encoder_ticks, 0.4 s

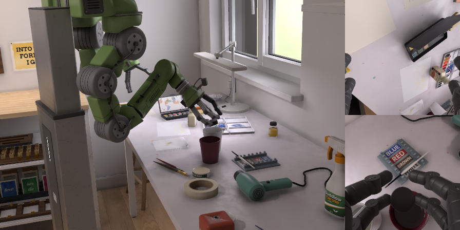R joints -15 -48 51 124 102 119 -78, 390 -270 177, 52 -48 -71, -76 -65 -11, 19, tips 18 -20 144, 18 16 144, -18 23 146, -18 -23 146. L joints 55 12 66 33 142 159 -146, 448 512 174, 30 -40 -87, 75 -46 48, 126, tips 18 74 147, 18 -74 147, -18 -74 147, -18 74 147. Torso joints 645. Base. Camera -494 -1602 649, 45 85 -27, 88 -48 -5
1879,1499,2628,3454,3213,3405,1160,19,18,-20,144,18,16,144,-18,23,146,-18,-23,146,2673,2188,2798,2419,3669,3859,388,126,18,74,147,18,-74,147,-18,-74,147,-18,74,147,645,0,0,2048

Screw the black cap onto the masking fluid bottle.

1880,1500,2628,3454,3214,3404,1159,0,18,8,130,18,-20,121,-18,-24,117,-18,23,117,2672,2188,2798,2420,3669,3859,388,126,18,74,147,18,-74,147,-18,-74,147,-18,74,147,645,-11,-9,2062
